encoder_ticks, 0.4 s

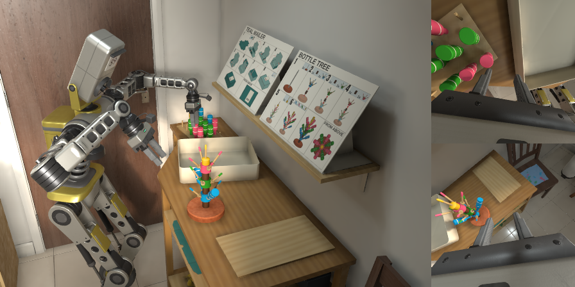R joints 130 70 -91 132 -89 90 62, 391 -251 374, 61 0 -79, -1 -100 0, 43. L joints 69 89 -72 89 -81 82 -11, 379 510 148, 9 -15 -98, -17 -98 14, 48. Torso joints 396. Base. Camera 706 -1365 1047, -10 88 -47, 99 12 1
3522,2845,1011,3550,1036,3074,2757,43,2836,3066,1228,3063,1124,2982,1928,48,396,0,0,2048

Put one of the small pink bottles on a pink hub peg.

3522,2845,1010,3549,1036,3074,2756,43,2822,3035,1237,2929,1022,3029,1833,48,396,0,0,2048
